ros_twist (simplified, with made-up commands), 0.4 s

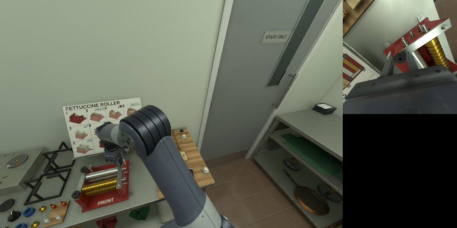R 475 308 143, 0 0 -100, -94 34 0, 35. Base. Camera 26 133 749, 78 -20 -59, -25 -97 0

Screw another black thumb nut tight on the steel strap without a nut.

twist: {linear: {x: 0.000, y: 0.001, z: -0.002}, angular: {x: 0.00, y: 0.00, z: 2.25}}
gripper: {position: 0.035}
cmd_vel: {linear: {x: 0.000, y: 0.000}, angular: {z: 0.000}}
